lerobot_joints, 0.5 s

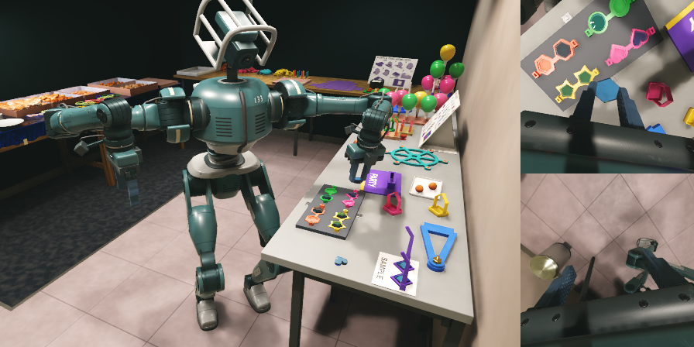R joints 113 82 -95 116 -79 105 110, 356 -386 920, 0 0 -100, -97 -25 0, 100. L joints 91 65 -84 110 101 -106 -139, 378 309 857, -22 2 -98, 9 100 0, 31. Torso joints 250. Base. Camera 1225 -365 1349, -84 33 -42, 36 93 1
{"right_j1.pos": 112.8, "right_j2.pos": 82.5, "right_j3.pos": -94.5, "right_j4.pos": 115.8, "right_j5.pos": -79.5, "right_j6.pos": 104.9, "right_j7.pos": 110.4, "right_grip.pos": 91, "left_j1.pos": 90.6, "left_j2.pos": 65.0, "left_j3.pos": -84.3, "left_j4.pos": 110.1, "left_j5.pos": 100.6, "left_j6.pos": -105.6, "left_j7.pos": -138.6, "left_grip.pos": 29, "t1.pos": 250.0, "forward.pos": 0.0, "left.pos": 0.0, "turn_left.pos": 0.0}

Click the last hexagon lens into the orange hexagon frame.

{"right_j1.pos": 112.9, "right_j2.pos": 82.5, "right_j3.pos": -94.5, "right_j4.pos": 115.8, "right_j5.pos": -79.4, "right_j6.pos": 104.9, "right_j7.pos": 110.3, "right_grip.pos": 91, "left_j1.pos": 84.5, "left_j2.pos": 47.0, "left_j3.pos": -87.6, "left_j4.pos": 115.4, "left_j5.pos": 91.6, "left_j6.pos": -101.4, "left_j7.pos": -151.6, "left_grip.pos": 1, "t1.pos": 249.6, "forward.pos": 0.1, "left.pos": -0.1, "turn_left.pos": 0.0}
